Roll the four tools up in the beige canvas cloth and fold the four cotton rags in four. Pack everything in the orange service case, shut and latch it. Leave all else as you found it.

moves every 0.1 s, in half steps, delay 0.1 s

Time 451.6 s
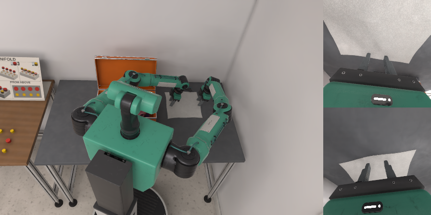C550 R594829535473596499504500400041e601745446 L543827532472596499504500400040e474746501

R496516498 L496516498
R496512496 L498510498
R498506498 L498508498
hold
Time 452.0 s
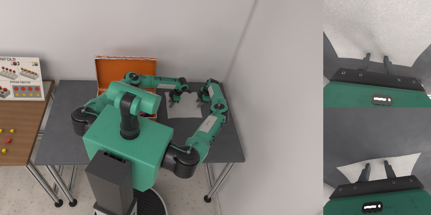C550 R594832535473596499504500400041e598748447 L543830533473596499504501400040e475749500

hold
R498508498500498500493 L498508498498498500495
hold
R498508496500500500500
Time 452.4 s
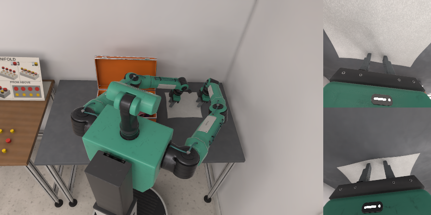C550 R594832535473596498505500400035e596749448 L543830533473596499505500400036e475749500

hold
R498508498500500500494 L498508498500500500493
hold
R498508496500500500494 L498508498498500500494
